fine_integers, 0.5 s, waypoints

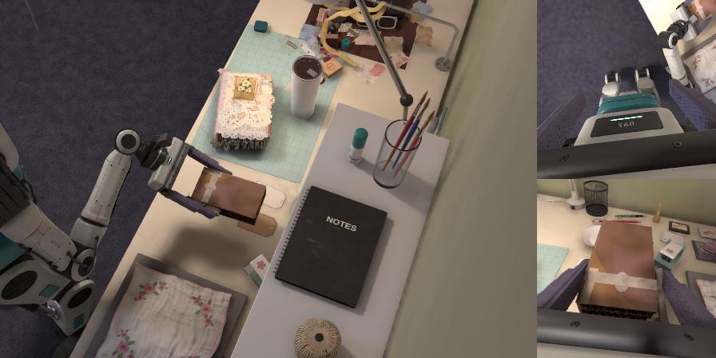R 461 -384 140, 41 -76 -51, -88 -47 0, 107. L 305 -23 639, 0 0 -100, 0 -100 0, 128. Camera 20 -979 1621, 34 32 -88, 73 -68 3
46091,-38356,14047,20250,-12110,11572,10706,30454,-2314,63851,31375,35,15,12800

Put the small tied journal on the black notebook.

45655,-42082,32536,21439,-10692,12264,9712,30424,-2325,63850,31374,32,26,12800
